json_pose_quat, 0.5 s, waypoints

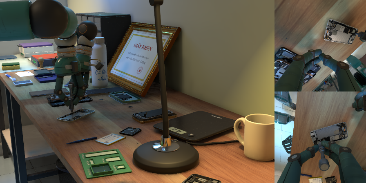R 496 -99 66, 1 0 -100, 95 33 1, 4, tips 0 -11 145, 12 10 146, -12 11 146. L 555 29 49, -29 -12 -95, -70 -65 29, 0, tips 0 4 145, 12 -4 146, -12 -5 146. Base. Camera 172 -1256 391, 43 87 -25, 90 -45 -2
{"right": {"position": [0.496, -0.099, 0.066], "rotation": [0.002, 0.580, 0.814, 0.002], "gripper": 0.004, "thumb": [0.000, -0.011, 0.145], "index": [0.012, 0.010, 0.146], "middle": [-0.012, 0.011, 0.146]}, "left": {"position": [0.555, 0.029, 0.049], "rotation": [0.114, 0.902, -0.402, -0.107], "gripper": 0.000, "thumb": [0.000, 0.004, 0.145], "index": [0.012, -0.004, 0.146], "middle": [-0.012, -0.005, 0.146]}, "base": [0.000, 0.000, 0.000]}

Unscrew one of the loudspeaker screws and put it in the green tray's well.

{"right": {"position": [0.496, -0.100, 0.066], "rotation": [0.002, 0.571, 0.821, -0.003], "gripper": 0.000, "thumb": [0.000, 0.009, 0.135], "index": [0.012, -0.005, 0.139], "middle": [-0.012, -0.007, 0.137]}, "left": {"thumb": [0.000, 0.002, 0.144], "index": [0.012, -0.001, 0.145], "middle": [-0.012, -0.004, 0.146]}}
